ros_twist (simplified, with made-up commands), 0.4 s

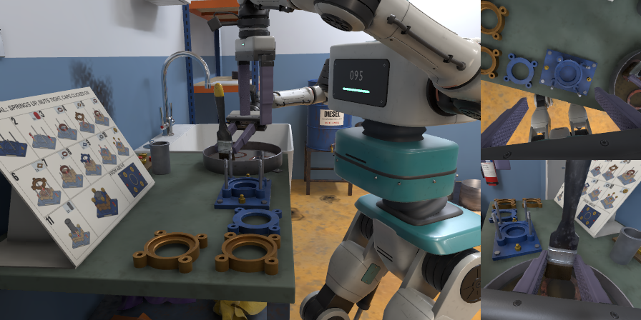R 372 -296 73, 67 61 -43, 66 -75 -4, 50. L 368 -61 204, 0 0 -100, 0 -100 0, 128. Base. Camera 648 726 331, -28 -92 -27, -95 30 -2

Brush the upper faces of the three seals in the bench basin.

right_twist: {linear: {x: 0.047, y: -0.056, z: -0.002}, angular: {x: -0.13, y: -0.11, z: 0.02}}
right_gripper: {position: 0.040}
left_twist: {linear: {x: 0.000, y: 0.000, z: 0.000}, angular: {x: 0.00, y: 0.00, z: 0.00}}
left_gripper: {position: 0.128}
cmd_vel: {linear: {x: 0.000, y: 0.000}, angular: {z: 0.000}}
